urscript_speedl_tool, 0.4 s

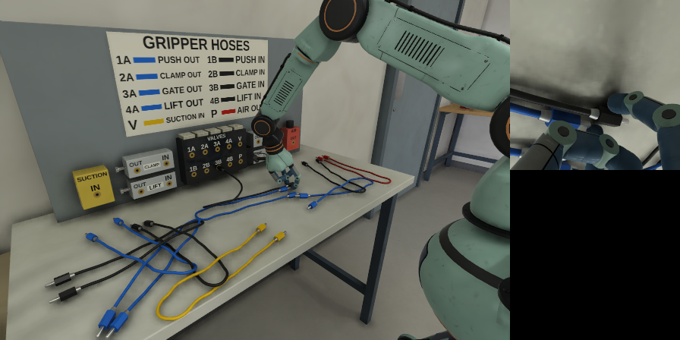R 109 401 847, 31 93 19, 81 -37 46, 33, tips 0 28 102, 19 11 146, -20 11 146. Base. Camera 413, 0 37 93, 100 1 0

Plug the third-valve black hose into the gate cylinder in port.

speedl(in_tool([-0.003, 0.001, 0.002, 0.00, 0.00, 0.00]), a=5)
rq_move(197)
set_thumb([0.000, 0.000, 0.000])
set_index([-0.011, -0.006, 0.000])
set_middle([-0.003, 0.000, 0.002])
set_base([0.000, 0.000, 0.000])
